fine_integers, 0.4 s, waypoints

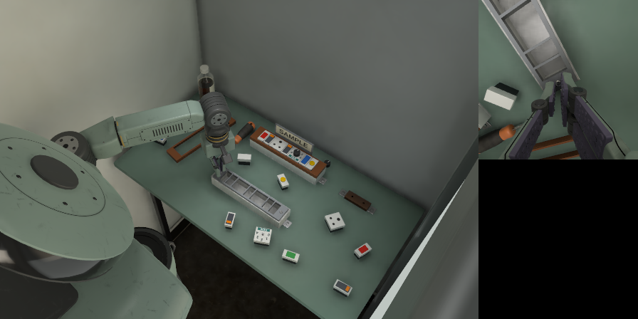R 639 189 58, 0 0 -100, -89 46 0, 7. Base. Camera 94 -374 1130, 45 40 -80, 65 -76 -1
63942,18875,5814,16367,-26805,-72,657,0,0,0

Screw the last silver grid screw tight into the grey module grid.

64232,18258,5910,2614,-31325,-77,0,-5,6,1
